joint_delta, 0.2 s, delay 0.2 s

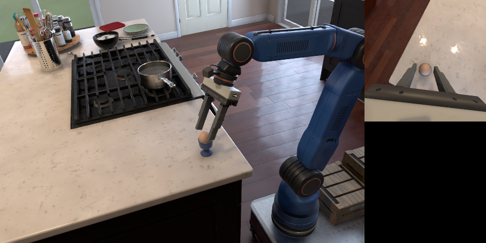R joints -2 -20 103 6 71 -13, 711 -28 1011, 43 11 -90, 25 -97 0, 58. Camera 954 718 1603, -18 -80 -57, -95 29 -10

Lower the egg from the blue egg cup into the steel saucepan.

R497502511498486503500
